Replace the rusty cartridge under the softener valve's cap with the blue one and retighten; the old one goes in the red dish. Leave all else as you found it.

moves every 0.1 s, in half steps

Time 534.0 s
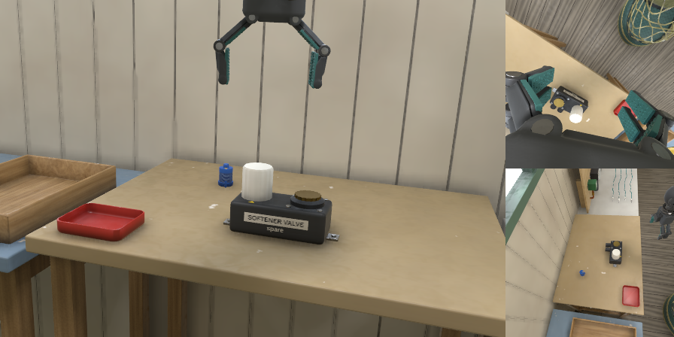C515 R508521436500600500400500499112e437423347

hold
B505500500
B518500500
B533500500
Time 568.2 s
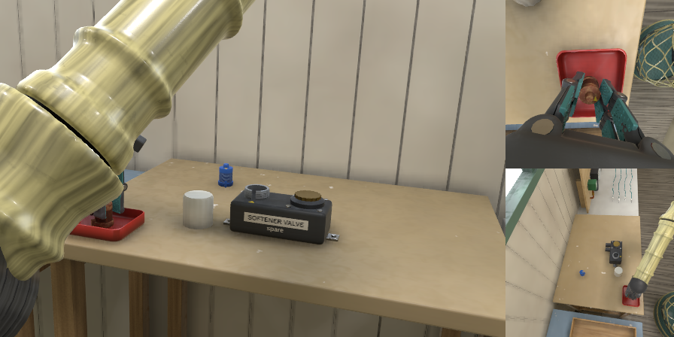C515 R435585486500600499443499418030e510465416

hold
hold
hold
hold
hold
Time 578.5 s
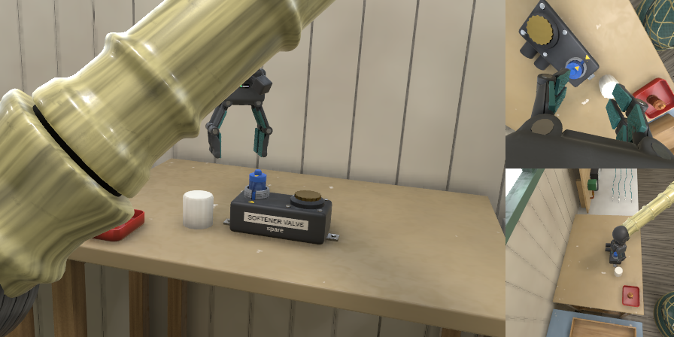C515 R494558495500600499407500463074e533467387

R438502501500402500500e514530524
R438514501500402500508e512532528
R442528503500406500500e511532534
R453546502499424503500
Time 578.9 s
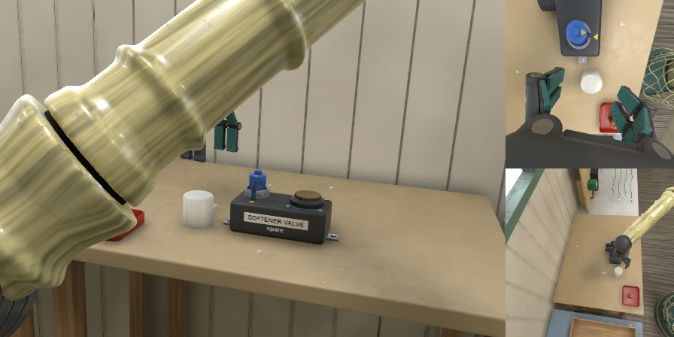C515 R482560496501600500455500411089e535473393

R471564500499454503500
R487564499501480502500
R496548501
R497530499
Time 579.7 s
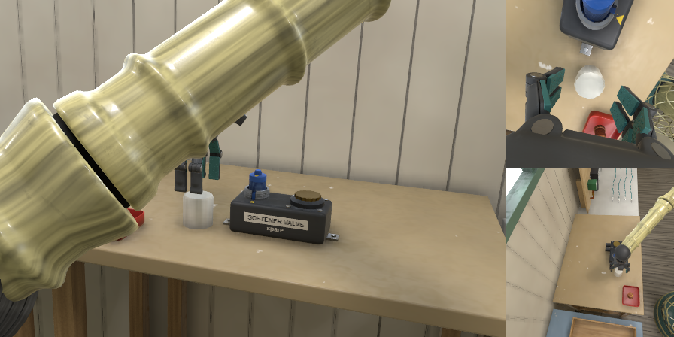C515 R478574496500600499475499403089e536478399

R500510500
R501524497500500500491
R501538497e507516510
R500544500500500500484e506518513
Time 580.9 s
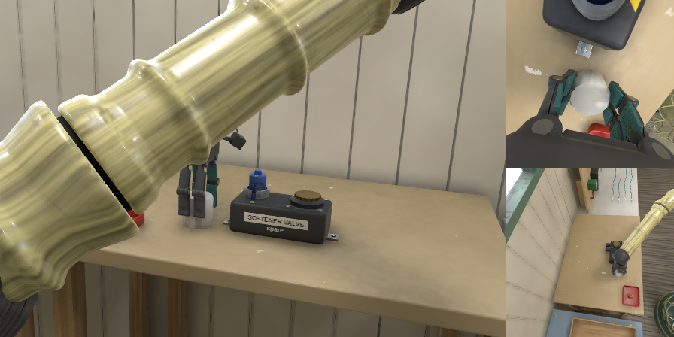C515 R478585495500600499475499403056e537482402

R500500500500500500490
R500500500500500500490
R499500498500500500490
hold
hold
R498500501
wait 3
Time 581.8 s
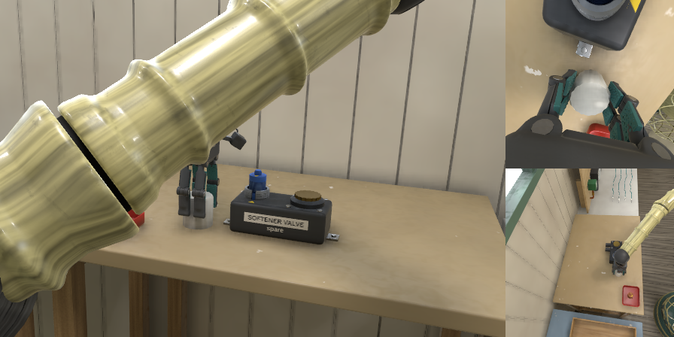C515 R478585496500600499475499403056e537482402

R500484500
R500462500
R499436498
R497420499e499480477
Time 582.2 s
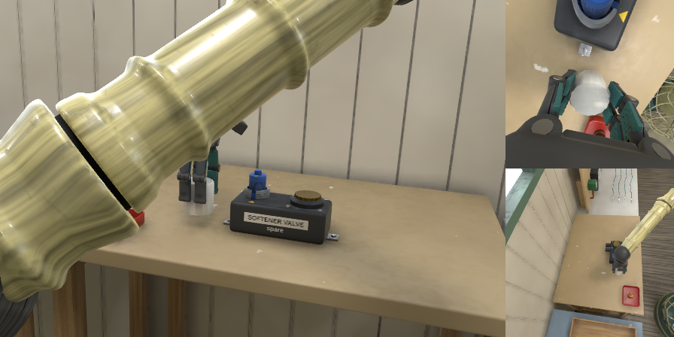C515 R478576495500600499475499403055e537480399

R498410501e498478475
R503410501499494498500e498480475
R516412499499472498500
R532420498500446500500
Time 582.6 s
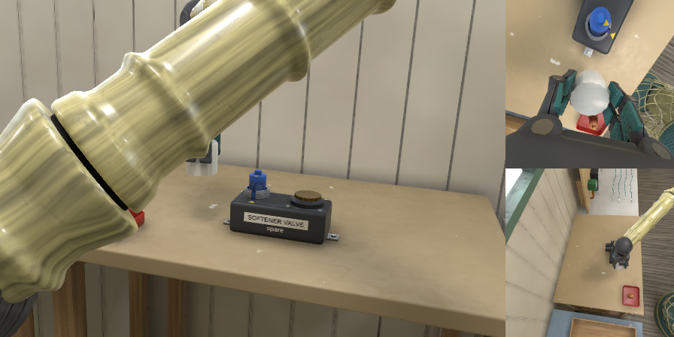C515 R481557495500600500490500401055e537476394

R549450498500424500500
R558478500500412500500e543546481
R560496500499406498500e545556484
R559500499501406497500e549570487
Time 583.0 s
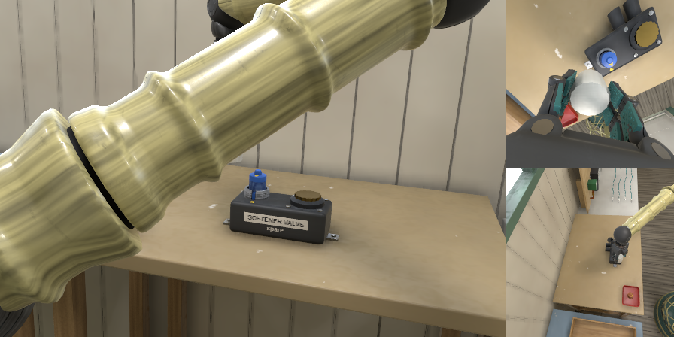C515 R493552495500600500553500415055e545485389

R561502498502404499500e550578488
R561506498500404500500e542566487
R549512498500420500500e527546489
R533516499499446498500e516530492
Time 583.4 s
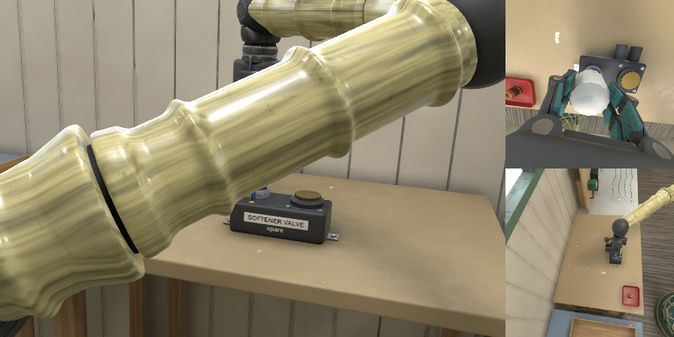C515 R505554495500600500592500462055e554499386

R516514499501472497500
R504506499502488499500
hold
R497498499
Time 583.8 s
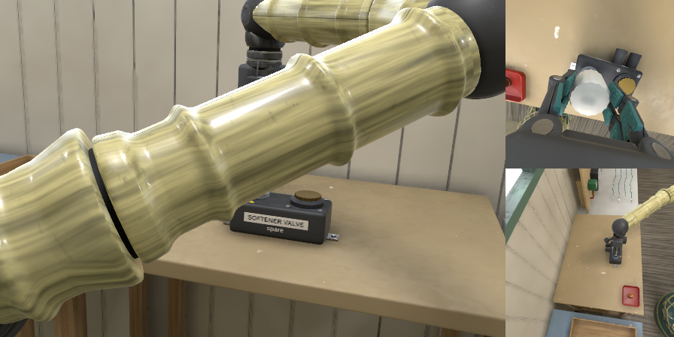C515 R506556495500600501596500470055e555501385

hold
hold
R499514498500486500500
R497530499500472500500
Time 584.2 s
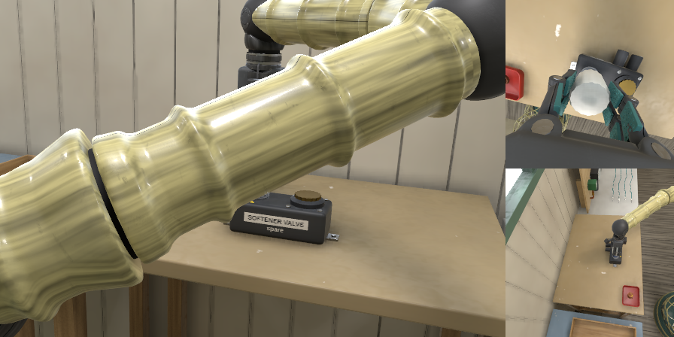C515 R506558495500600501597500477055e556502385

R498540501500460500500
R498540501500452500500
R497530499500450500500
R499518498500452500500
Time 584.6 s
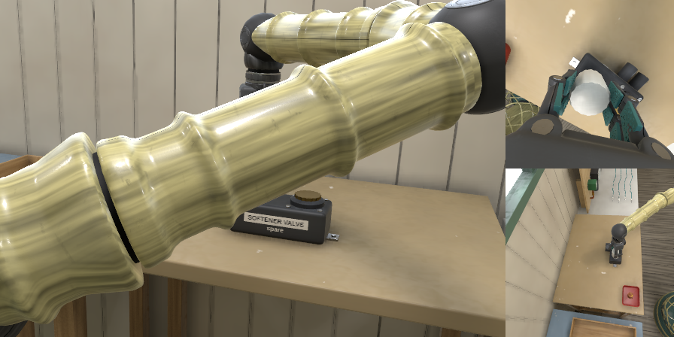C515 R506565495500600500599500512055e557505386

R499512498500460500500
R499510498500470500500
R497512499500484500500
R499512498
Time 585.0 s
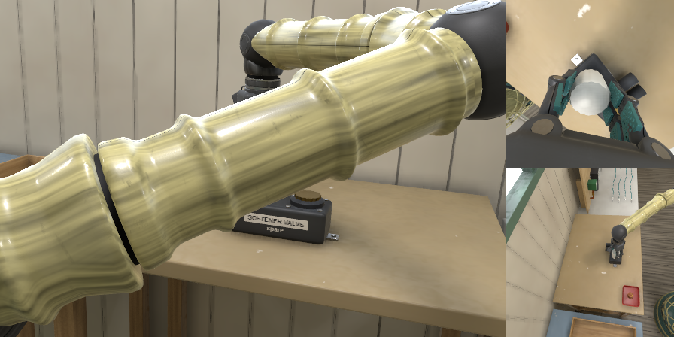C515 R506568495500600500595500530056e557507386

hold
R499508498500500500500
hold
hold
R499508498499532498500e501504502
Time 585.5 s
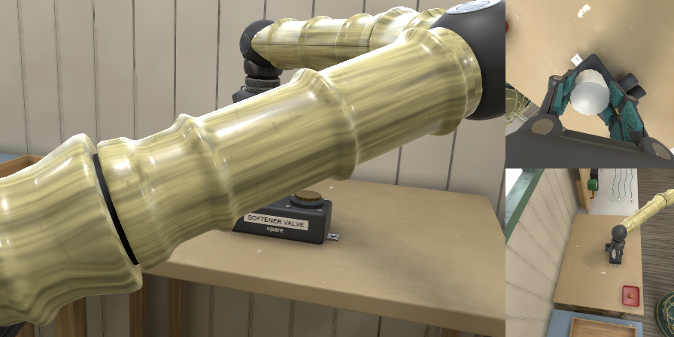C515 R506568495500600501596500528055e557507386

R499508498499568498500
R499508498500590500500
R499506498498602501500e496488501
R501506497498608501500
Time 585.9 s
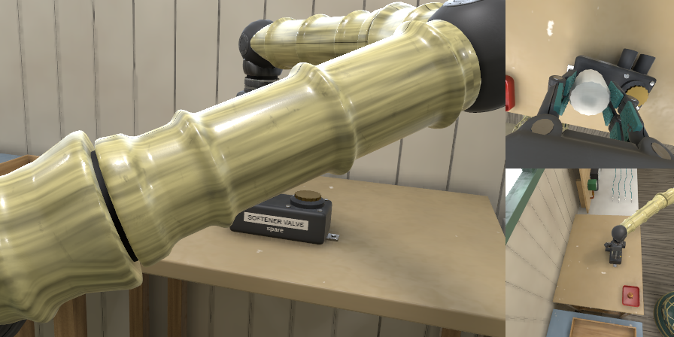C515 R506568495501600501592500462055e557505386

R501506497498608501500
R499506498498608501500e494486499
R499506498498608501500
R499506498498610501500
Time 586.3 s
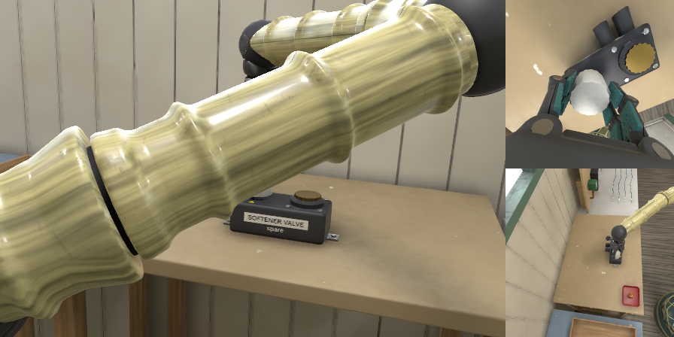C515 R506568495500600500538500407055e555501386

R501506497500608500500e493484497
R501506497500608500500
R501506497498608501500e492480498
R499506498498610501500
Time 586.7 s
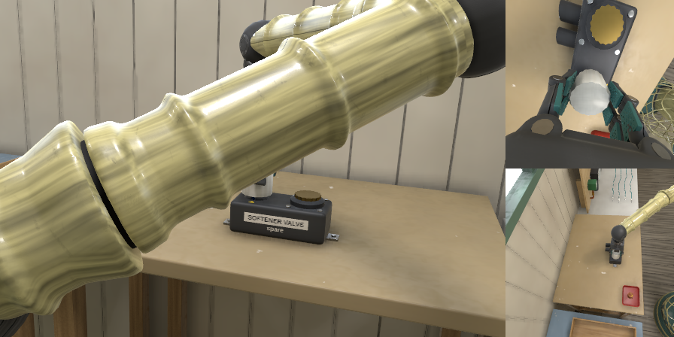C515 R506568495500600500461500408055e553496386

R499504498497608499500e488476501
R499504498497608499500
R501504497498610501500e484472501
R501504497498610501500
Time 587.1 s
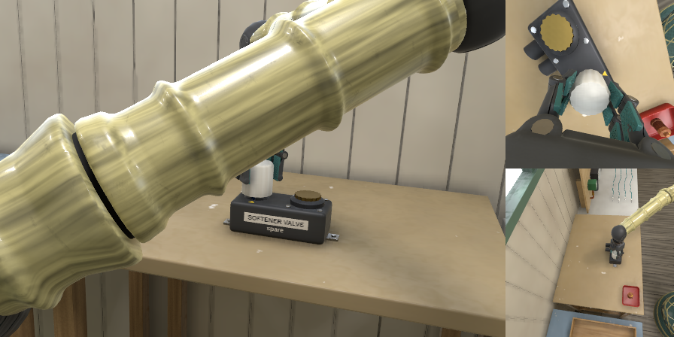C515 R506568495500600500407500463055e550490385

R501504497498608501500e483470499
R499504498498610501500
R499504498498612501500e477464501
R499504498498612501500
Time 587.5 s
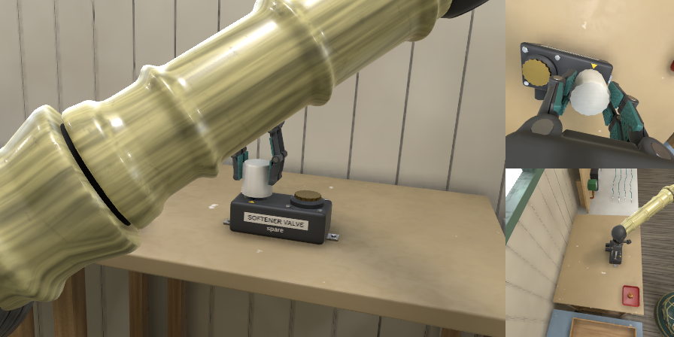C515 R506568495500600500409500541055e546483385

R499504498498614501500e469458501
R499502498498614501500
R499502498499614503500e462450504
R499502498500616500500e457448505
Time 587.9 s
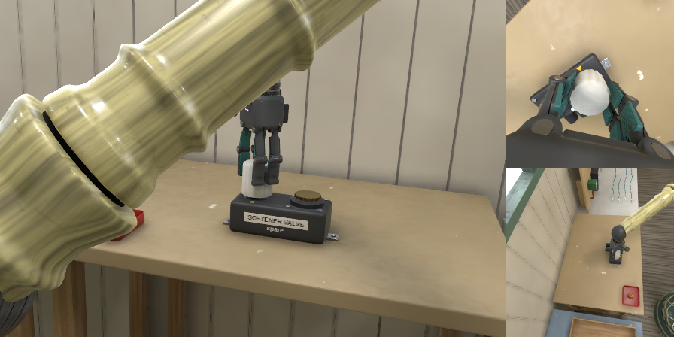C515 R506568495499600500470500595055e538472385

R499502498500616500500
R500502500500612500500e442444507
R500502500500612500500
R500502500500614500500e430442513
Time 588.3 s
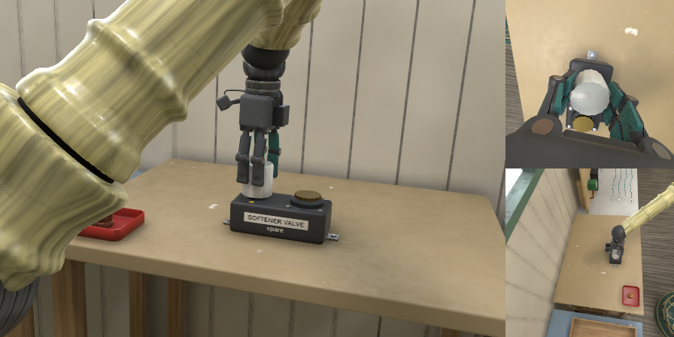C515 R506569495499600501550500587055e526461387

R500502500499614498500e425444517
R500502500499610498500
R500502500499596498500e425454521
R500502500499576498500
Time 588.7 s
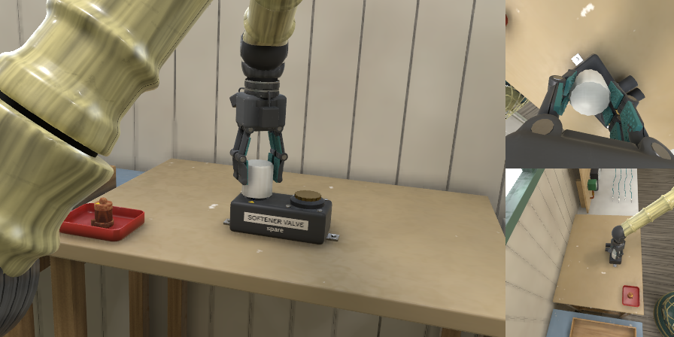C515 R506569495500600501596500529055e511450391

R500500500500540500500
R500500500500512500500
hold
hold
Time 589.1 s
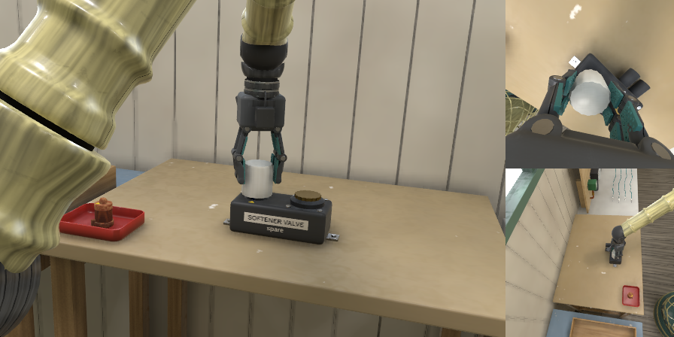C515 R506569495500600501598500518055e506447392

R500502500500500500518
hold
hold
hold
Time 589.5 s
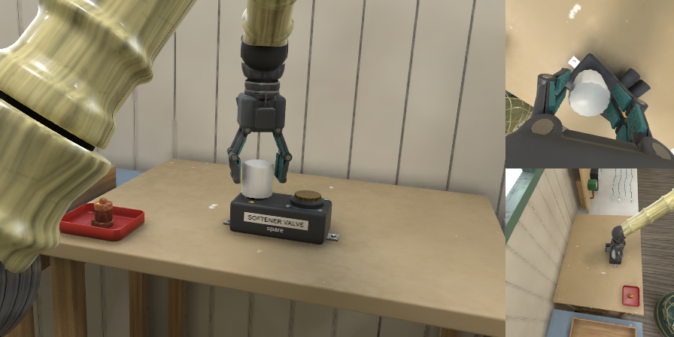C515 R506569495500600501598500518073e506447392

R497498499500490500500e491496504
R497498499499460498500e483492507
R498498501499430498500
R498498501500408500500
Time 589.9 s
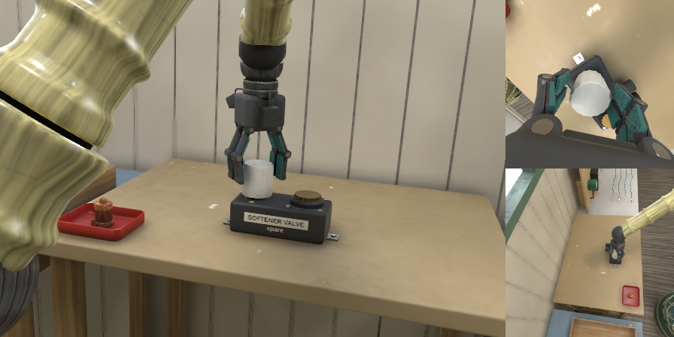C515 R505569495501600500586499552073e506447393

R503500498500394500500e578544477
R502500499500388500500
R497498499500388500500e582556482
R497498499500388500500
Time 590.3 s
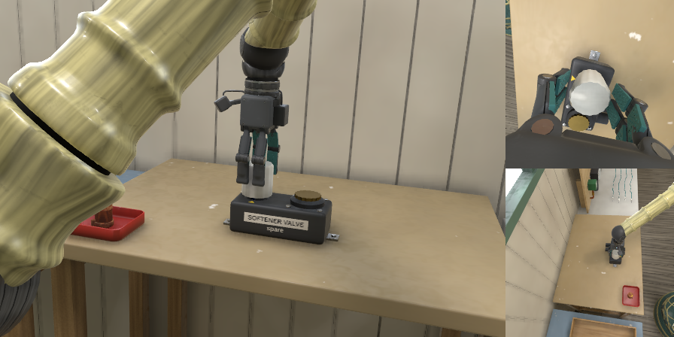C515 R506568495500600501520499598073e522457388

R500500500500388500500e570562489
R500502500500390500500
R500500500500388500500e558560493
R497498499500390500500e552558494
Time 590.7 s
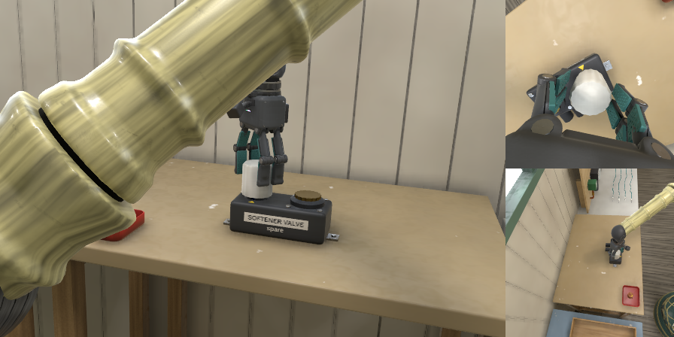C515 R506568495499600500441499580073e536470386

R497500499500390500500
R497502499500390500500e538550499
R497498499500388500500
R499498498500388500500e532548501
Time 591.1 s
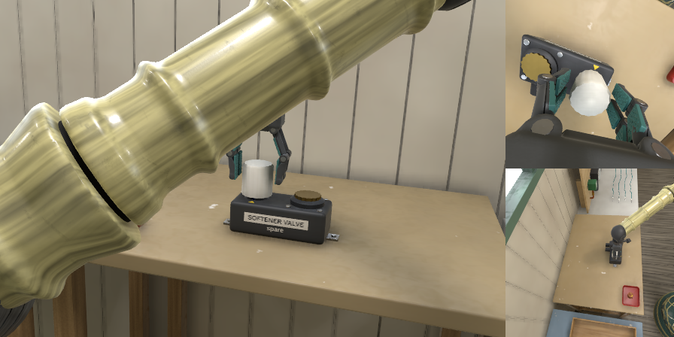C515 R506569495499600499401499511073e544481385

R500500500502390499500
R500500500502392499500e524540501
R497500499500394500500e526546502
R497500499500394500500e532564505
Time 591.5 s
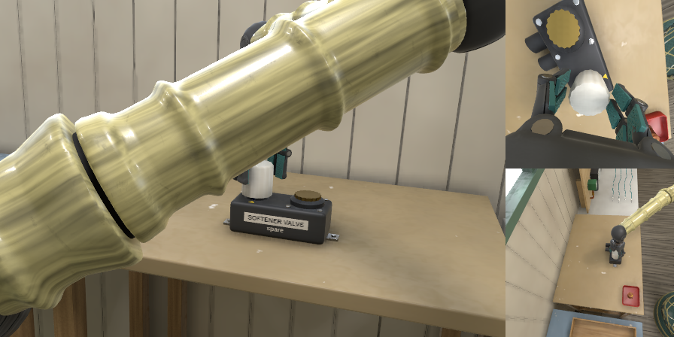C515 R506569495500600499424499435073e550490385

R500500500500394500500e527556504
R500500500500394500500
R497498499502394499500e511526502
R496498498502394499500
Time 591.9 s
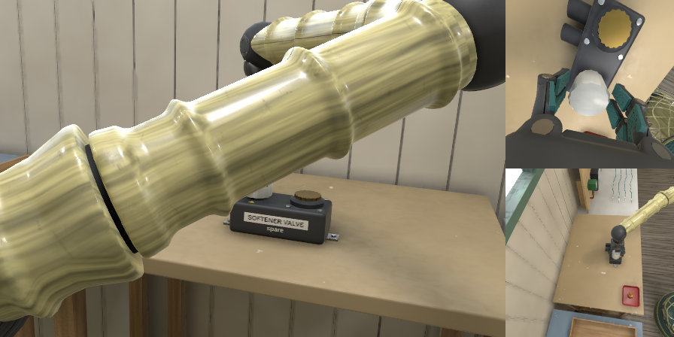C515 R506568495500600500492500400073e554499386

R499498498500394500500
R500500500500394500500e507518503
R498498501500394500500
R497500499500394500500e508522502
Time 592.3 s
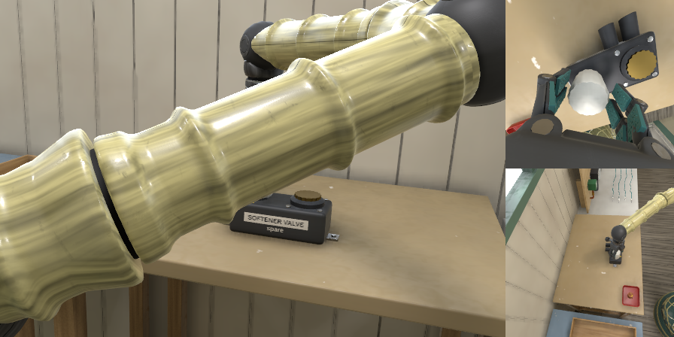C515 R506568495500600500566500425073e556503386

R497498499502394499500
R499500498502394499500
R499500498500394500500
R500498500500400500500e506518501
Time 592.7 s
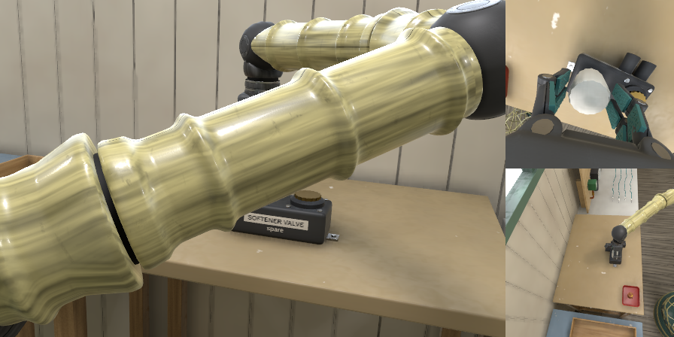C515 R506568495500600500600500493073e557507386

R498498501500412500500
R500500500500438500460
R497498499500470500460
R497498499500492500460
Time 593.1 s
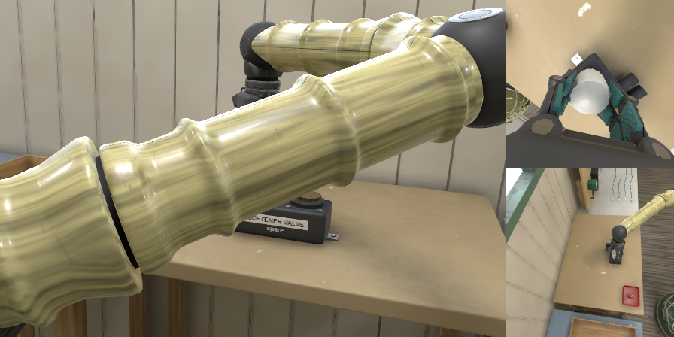C515 R506568495500600500595500531055e558509386

R500500500500500500490
R500500500500502500490
R500500500500502500490
hold
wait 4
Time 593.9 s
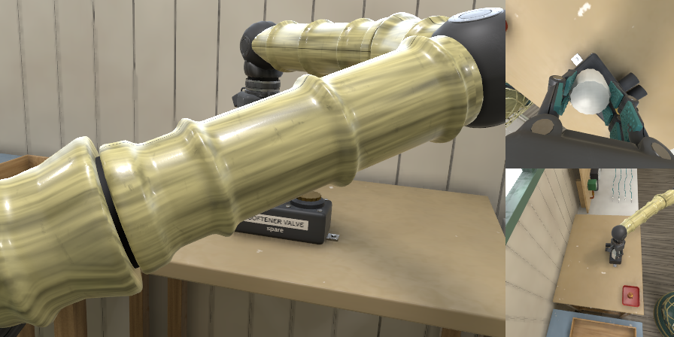C515 R506568495500600500595500530055e558509386

R500500500500532500500
R500500500500566500500e498494501
R500500500500590500500
R500500500500602500500
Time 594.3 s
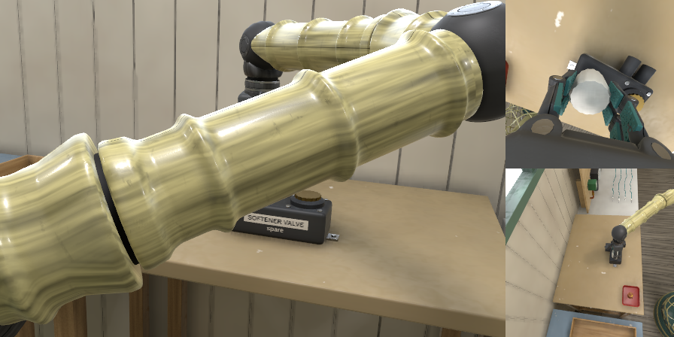C515 R506568495500600501598500480055e558507386

R500500500500606500500e494486499
R502500499500608500500
R502500499500608500500e494486499
R502500499498606501500
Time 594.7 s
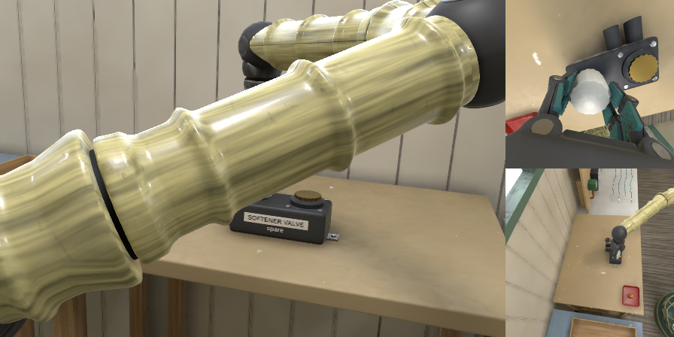C515 R506569495501600500555500417055e556504386

R502500499498608501500e493484500
R502500499500608500500
R502500499499608498500e493482500
R502502499499608498500
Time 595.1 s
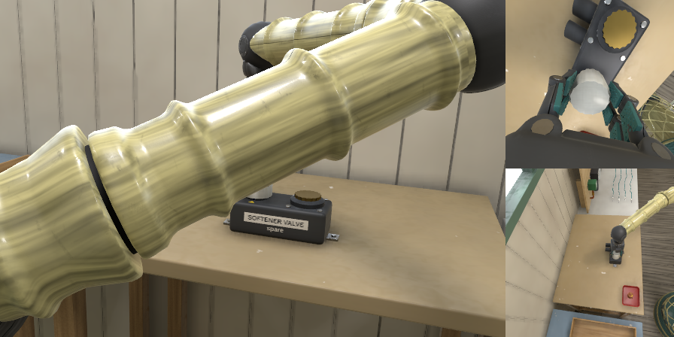C515 R505569495500600500479500402055e555500386

R503502498498608501500
R502502496498606501500e489476498
R502502496497608499500e489478498
R502502496497608499500
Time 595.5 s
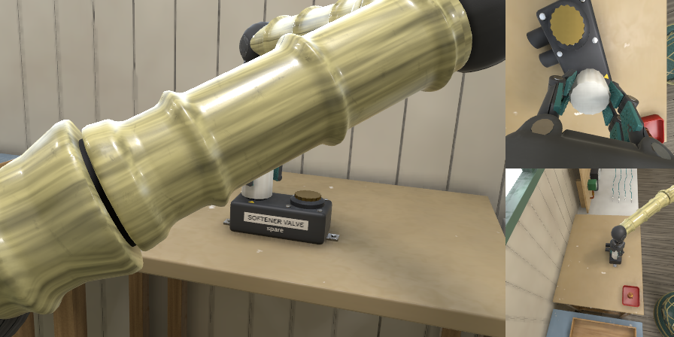C515 R506569495500600501416500446055e552495385

R501502497497608499500e486472500
R501502497498608501500
R501502497498606501500e483468499
R499502496497606502500
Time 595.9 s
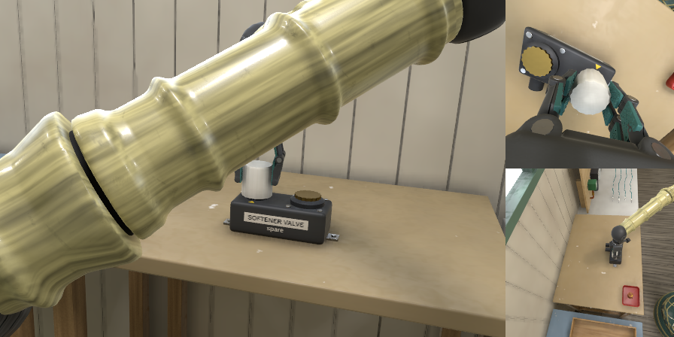C515 R506569495500600501402500522055e549488385

R499502496497608502500e480466499
R499502496499610503500
R499502496499612503500e474460498
R499502496499612503500e471458500
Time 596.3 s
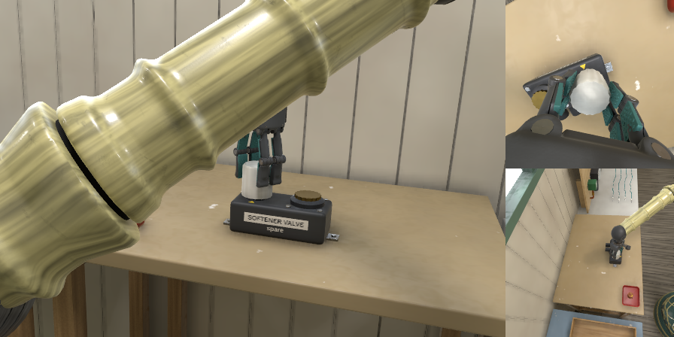C515 R506569495500600500449500586055e543480385

R499502498499612503500e465454502
R499502498500612500500e459450503
R499502498500614500500
R499502498500614500500e447442507
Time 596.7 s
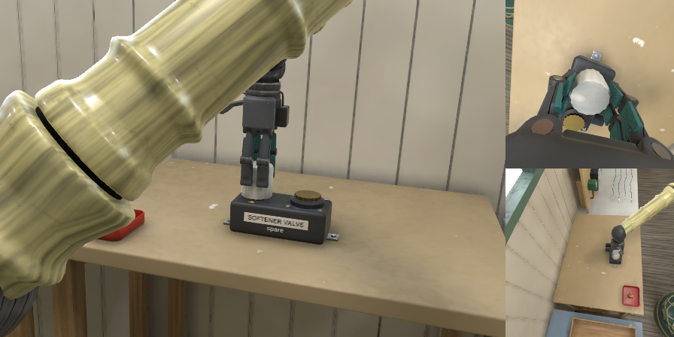C515 R506569495499600501530500595055e535469386

R499502498500612500500e442444510
R499502498500612500500e434442513
R498502501500606500500e429446516
R498502501499580498500
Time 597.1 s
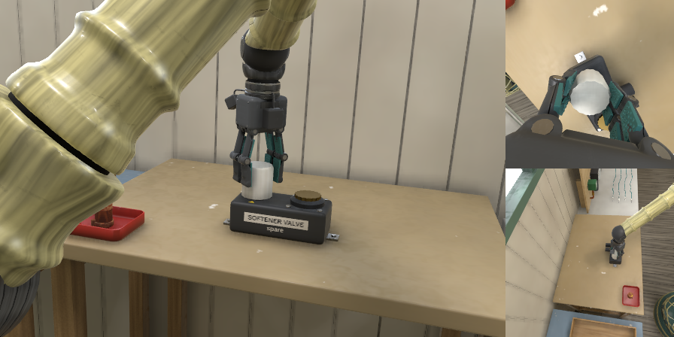C515 R506569495500600501589500546055e522457388

R498502501499556498500
R498502501499544498500e431456522
R500502500499534498500e419454526
hold
